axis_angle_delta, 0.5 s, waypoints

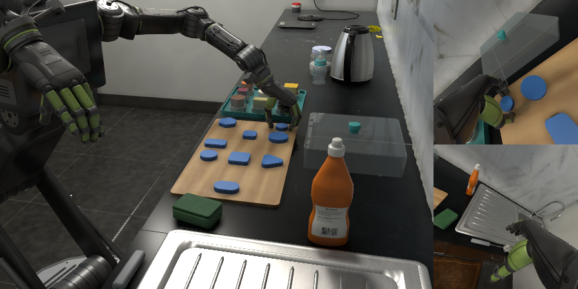R 451 -330 290, 0 0 -100, 100 0 0, 96, tips 15 -12 123, 21 106 124, 4 106 125, -13 107 122, -28 104 102. L 522 413 23, 0 0 -100, -96 -28 0, 43, tips 15 -18 124, 24 -76 125, 6 -76 125, -10 -40 66, -21 -39 60. Base. Camera 1033 -844 602, -46 78 -43, 87 50 -1

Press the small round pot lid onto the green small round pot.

right position: 0.0 0.0 0.0; rotation: -0.98 -0.15 -0.16 0.1; thumb: 0.0 0.0 0.0
left position: 0.0 0.0 -0.2; rotation: -0.03 0.99 0.10 0.1; gripper: 1.6; thumb: 0.1 -1.4 -0.2; index: -0.1 0.8 -0.1; middle: 0.0 0.8 -0.2; ring: 0.0 0.0 -0.2; little: 0.0 0.0 -0.1
base: 0.0 0.0 0.0
